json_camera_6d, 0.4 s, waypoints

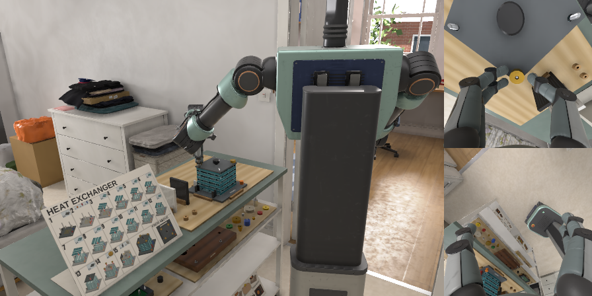R 575 -24 1609, 3 94 33, 43 28 -86, 126, tips 0 -80 143, 12 78 144, -12 79 144. L -105 64 1620, 3 94 34, 5 34 -94, 31, tips 0 25 146, 12 -24 147, -12 -24 146. Base. Camera 759, -3 -94 -33
{"right": {"position": [0.575, -0.024, 1.609], "rotation": [0.903, -0.169, 0.395, 0.429, 0.282, -0.858], "gripper": 0.126, "thumb": [0.000, -0.080, 0.143], "index": [0.012, 0.078, 0.144], "middle": [-0.012, 0.079, 0.144]}, "left": {"position": [-0.105, 0.064, 1.620], "rotation": [0.999, -0.041, 0.034, 0.046, 0.337, -0.940], "gripper": 0.031, "thumb": [0.000, 0.025, 0.146], "index": [0.012, -0.024, 0.147], "middle": [-0.012, -0.024, 0.146]}, "base": [0.000, 0.000, 0.000]}

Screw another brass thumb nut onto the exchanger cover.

{"right": {"position": [0.575, -0.024, 1.608], "rotation": [0.903, -0.170, 0.395, 0.429, 0.282, -0.858], "gripper": 0.126, "thumb": [0.000, -0.079, 0.143], "index": [0.012, 0.079, 0.144], "middle": [-0.012, 0.079, 0.144]}, "left": {"position": [-0.104, 0.063, 1.620], "rotation": [0.573, -0.288, 0.767, 0.819, 0.170, -0.548], "gripper": 0.032, "thumb": [0.000, 0.025, 0.146], "index": [0.012, -0.023, 0.147], "middle": [-0.012, -0.024, 0.146]}, "base": [0.000, 0.000, 0.000]}
